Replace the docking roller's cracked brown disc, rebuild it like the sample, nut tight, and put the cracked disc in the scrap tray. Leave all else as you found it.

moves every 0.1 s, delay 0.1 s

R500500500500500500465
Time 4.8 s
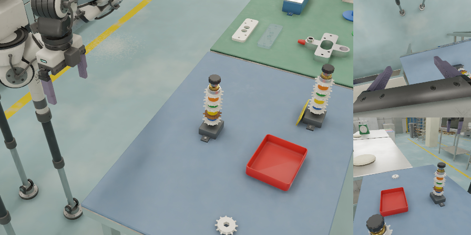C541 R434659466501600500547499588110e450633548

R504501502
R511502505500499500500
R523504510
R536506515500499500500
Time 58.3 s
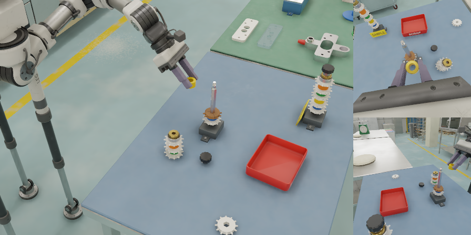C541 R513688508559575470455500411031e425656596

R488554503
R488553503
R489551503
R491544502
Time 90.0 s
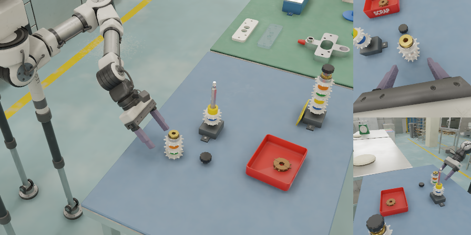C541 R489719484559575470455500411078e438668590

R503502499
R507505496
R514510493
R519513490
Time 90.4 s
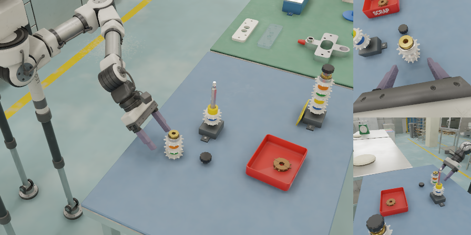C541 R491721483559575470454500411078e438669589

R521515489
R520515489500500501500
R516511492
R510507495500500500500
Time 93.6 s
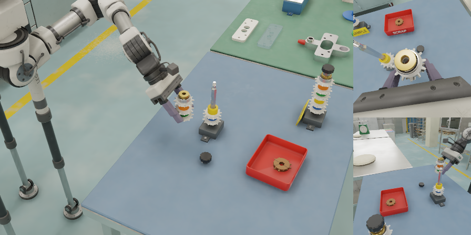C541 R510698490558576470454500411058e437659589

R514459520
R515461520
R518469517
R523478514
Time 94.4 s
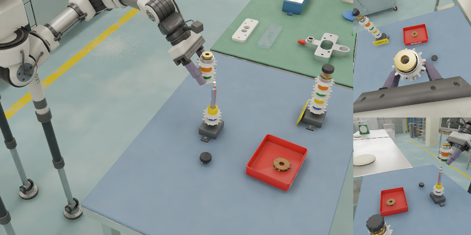C541 R526676502558576470454500411058e437655587

R508501502
R503500501
R500500500
hold
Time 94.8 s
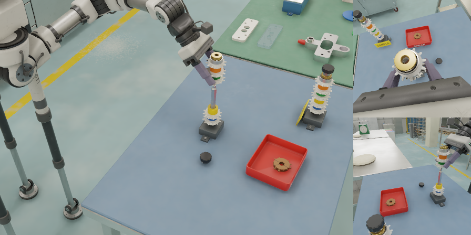C541 R531677503558576470454500411058e439656585

hold
R499501500
R499504499
R500508499
R500510500
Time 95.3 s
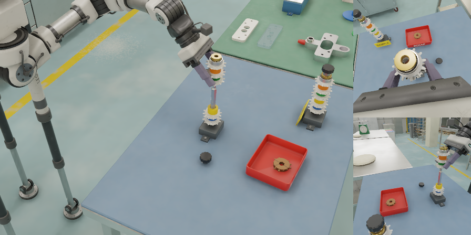C541 R531679503558576470454500411058e439656586

R500511500
R499511500
R499511500
R500511500
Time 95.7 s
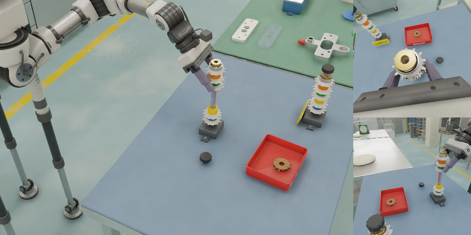C541 R531683503558576470454500411058e439658586

R500511500
R500511500
R500511501
R500511501
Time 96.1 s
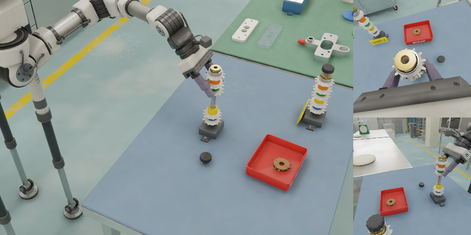C541 R531688503558576470454500411058e439661587

R499511500
R499511500
R500511500
R500511500
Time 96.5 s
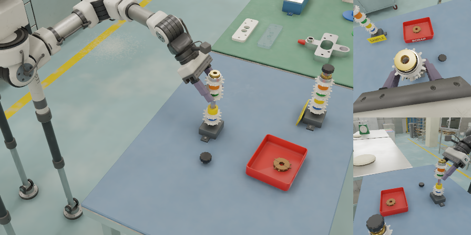C541 R531693503558576470454500411058e439663588

R500511500
R500511501
R500511500
R499511500
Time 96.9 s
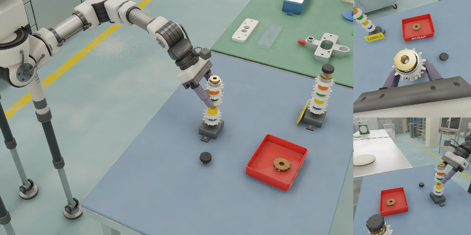C541 R531698503558576470454500411058e439665588

R499511500
R500510500
R500508500
R500506500
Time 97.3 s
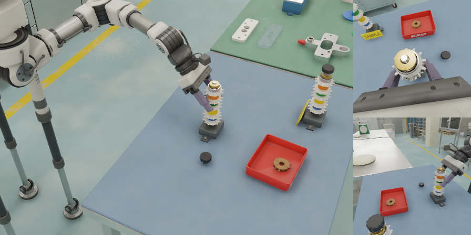C541 R531702503558576470454500411058e439667589

hold
R500501501
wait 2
R500501500
R500500499500500500520
hold
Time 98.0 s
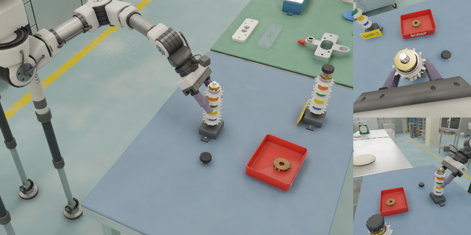C541 R531703503558575470454500411058e439668589

hold
R500500500
hold
hold
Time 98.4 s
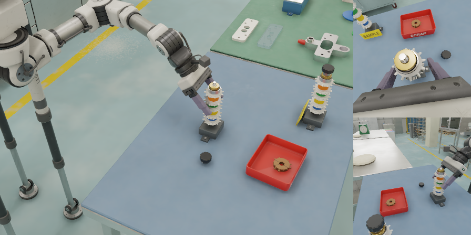C541 R531703503558575470454500411078e439668589

R493495503
R485490507
R473484511501500501500
R465485512501500503482
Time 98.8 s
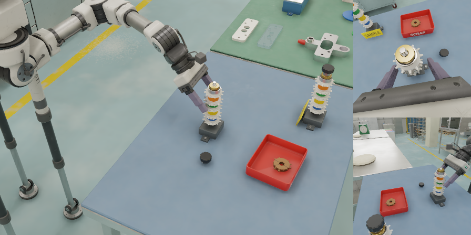C541 R527701504558575470454500411078e437667591

R460498501503500507500
R461514488506500511500
R469523471508500515500
R480522461509500517500
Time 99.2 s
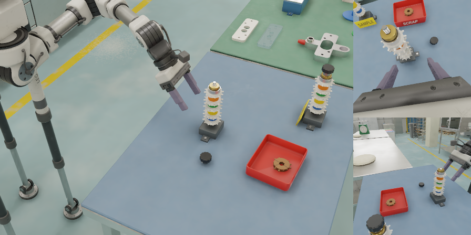C541 R512701503550583475454500411071e431662594

R492514452509501518500
R503507447509501518500
R510506448509500518500
R515509453509500517500
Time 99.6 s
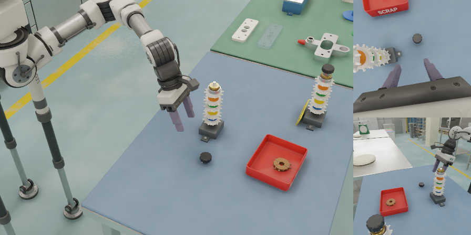C541 R509706484528595486454500411060e448656575

R523518465508500516500
R530525477508500515500
R528524489506500512500
R520517494504500508500
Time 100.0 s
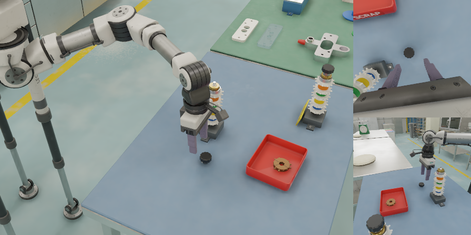C541 R519714470505600497454500411060e462659548

R511508499502500503500
R504503500
hold
hold
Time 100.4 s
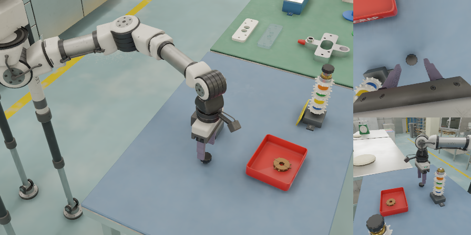C541 R523717470500600500454500411060e465662539

R501505500
R501511500
R500520500
R500525500
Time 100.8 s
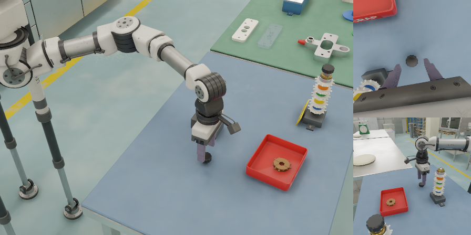C541 R523720470500600500454500411060e465663539

R500522500
R500515500
R500507500
hold
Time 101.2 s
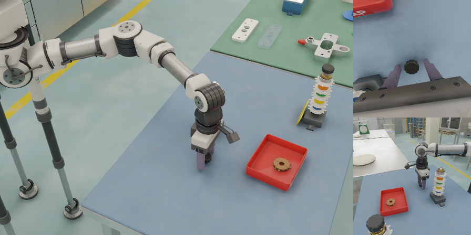C541 R523728470500600500454500411060e466667539

hold
R500501500500500500460
R500500501500500500460
R500500501500500500460
R500500500500500500460
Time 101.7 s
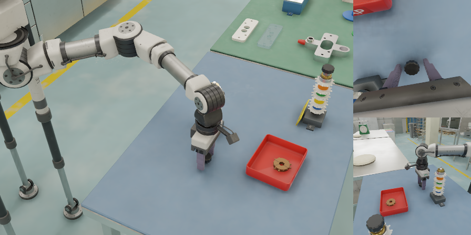C541 R523728470500600500454500411050e466667539

R500500500500500500460
R500500500500500500490
R500500500500500500490
R500500500500500500490
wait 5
R500493500
R500484501
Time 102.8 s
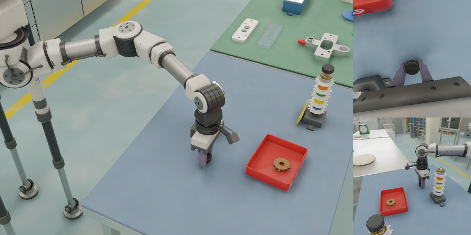C541 R523728470500600500454500411033e466667540

R500474504500497500500
R498468508500494500500
R497461514500491500500
R495455519500488501500
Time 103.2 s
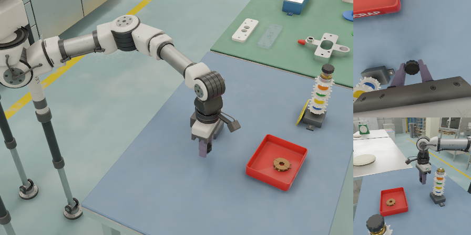C541 R522718472500600500459500409033e465663541

R494450522500486501500
R494450523500485501500
R495449523500485500500
R496451523500486500500
